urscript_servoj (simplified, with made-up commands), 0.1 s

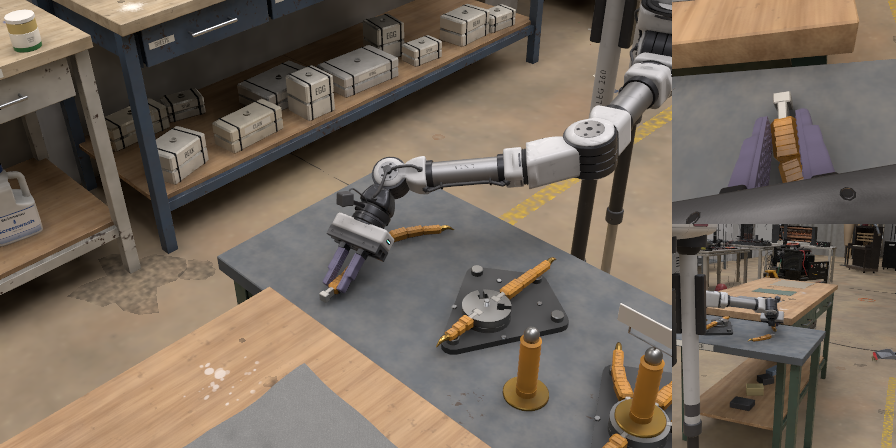R joints -2 83 96 66 150 62 -81, 963 -344 886, 83 -5 -56, -6 -100 1, 22. Torso joints 633. Base. Camera 1933 375 1875, -66 -48 -58, -56 83 -6
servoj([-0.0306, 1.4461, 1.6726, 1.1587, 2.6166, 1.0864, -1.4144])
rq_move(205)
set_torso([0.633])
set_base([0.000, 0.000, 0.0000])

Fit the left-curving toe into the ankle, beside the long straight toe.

servoj([-0.0972, 1.5025, 1.6364, 1.2507, 2.5565, 1.0993, -1.3435])
rq_move(255)
set_base([0.000, 0.000, 0.0002])
